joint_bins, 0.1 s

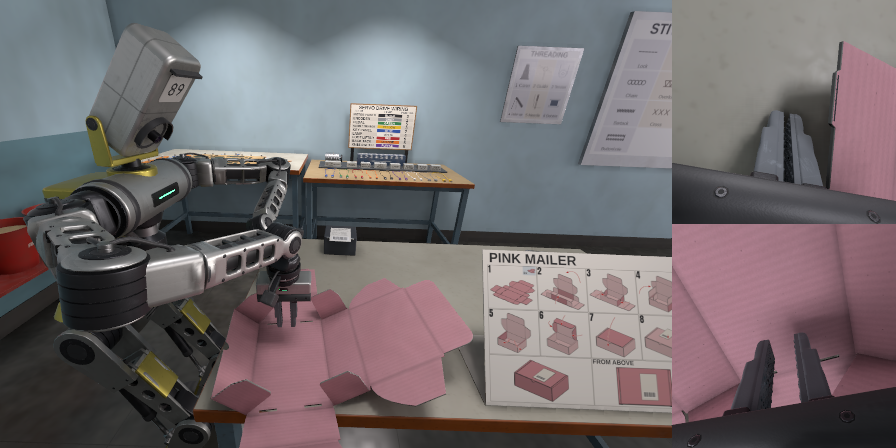R joints 97 45 -104 106 -86 77 -35, 431 -172 73, 0 7 -100, -100 -7 -1, 19. L joints 89 28 -112 120 -132 77 -73, 420 75 15, 49 2 -87, 7 -100 1, 4. Torso joints 353. Base. Camera 533 -715 541, 0 92 -39, 100 1 4

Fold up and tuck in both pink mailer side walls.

128 128 128 128 128 128 128 44 128 128 128 128 127 128 128 16 128 128 128 128
